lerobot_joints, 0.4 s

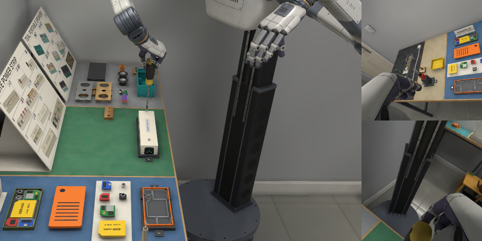R joints 80 17 -99 84 118 -93 -90, 409 -52 241, -9 -25 -96, -94 34 0, 14, tips 17 27 124, 18 67 125, 6 45 63, -10 43 56, -22 41 51. L joints -8 75 40 120 77 -90 19, 428 455 466, 0 0 -100, -100 0 0, 96, tips 15 12 123, 21 -106 124, 4 -106 125, -13 -107 122, -28 -104 102. Torso joints 879. Base. Camera 1273 1106 846, -58 -65 -49, -78 62 10
{"right_j1.pos": 80.2, "right_j2.pos": 17.3, "right_j3.pos": -99.3, "right_j4.pos": 83.8, "right_j5.pos": 118.3, "right_j6.pos": -92.8, "right_j7.pos": -89.8, "right_grip.pos": 15, "right_thumb_x.pos": 16.8, "right_thumb_y.pos": 26.5, "right_thumb_z.pos": 124.0, "right_index_x.pos": 18.2, "right_index_y.pos": 67.2, "right_index_z.pos": 125.3, "right_middle_x.pos": 6.4, "right_middle_y.pos": 44.5, "right_middle_z.pos": 63.1, "right_ring_x.pos": -10.2, "right_ring_y.pos": 42.9, "right_ring_z.pos": 56.3, "right_little_x.pos": -22.3, "right_little_y.pos": 41.4, "right_little_z.pos": 51.1, "left_j1.pos": -8.4, "left_j2.pos": 74.6, "left_j3.pos": 39.9, "left_j4.pos": 119.5, "left_j5.pos": 77.5, "left_j6.pos": -89.7, "left_j7.pos": 19.0, "left_grip.pos": 100, "left_thumb_x.pos": 15.0, "left_thumb_y.pos": 12.0, "left_thumb_z.pos": 123.1, "left_index_x.pos": 21.1, "left_index_y.pos": -105.6, "left_index_z.pos": 124.2, "left_middle_x.pos": 4.0, "left_middle_y.pos": -106.2, "left_middle_z.pos": 125.3, "left_ring_x.pos": -12.6, "left_ring_y.pos": -106.9, "left_ring_z.pos": 121.5, "left_little_x.pos": -28.2, "left_little_y.pos": -104.4, "left_little_z.pos": 102.2, "t1.pos": 879.1, "forward.pos": 0.0, "left.pos": 0.0, "turn_left.pos": 0.0}

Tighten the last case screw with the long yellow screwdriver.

{"right_j1.pos": 79.9, "right_j2.pos": 17.9, "right_j3.pos": -98.6, "right_j4.pos": 84.0, "right_j5.pos": 118.3, "right_j6.pos": -92.3, "right_j7.pos": -91.1, "right_grip.pos": 1, "right_thumb_x.pos": 19.8, "right_thumb_y.pos": 51.6, "right_thumb_z.pos": 115.2, "right_index_x.pos": 19.1, "right_index_y.pos": 43.0, "right_index_z.pos": 116.0, "right_middle_x.pos": 6.3, "right_middle_y.pos": 44.7, "right_middle_z.pos": 63.7, "right_ring_x.pos": -10.3, "right_ring_y.pos": 42.3, "right_ring_z.pos": 56.9, "right_little_x.pos": -21.6, "right_little_y.pos": 41.4, "right_little_z.pos": 51.7, "left_j1.pos": -8.4, "left_j2.pos": 74.5, "left_j3.pos": 40.0, "left_j4.pos": 119.6, "left_j5.pos": 77.5, "left_j6.pos": -89.7, "left_j7.pos": 19.0, "left_grip.pos": 100, "left_thumb_x.pos": 15.0, "left_thumb_y.pos": 11.9, "left_thumb_z.pos": 123.1, "left_index_x.pos": 21.1, "left_index_y.pos": -105.6, "left_index_z.pos": 124.2, "left_middle_x.pos": 4.0, "left_middle_y.pos": -106.2, "left_middle_z.pos": 125.3, "left_ring_x.pos": -12.6, "left_ring_y.pos": -106.9, "left_ring_z.pos": 121.5, "left_little_x.pos": -28.2, "left_little_y.pos": -104.3, "left_little_z.pos": 102.2, "t1.pos": 879.1, "forward.pos": 0.1, "left.pos": 0.1, "turn_left.pos": 0.0}
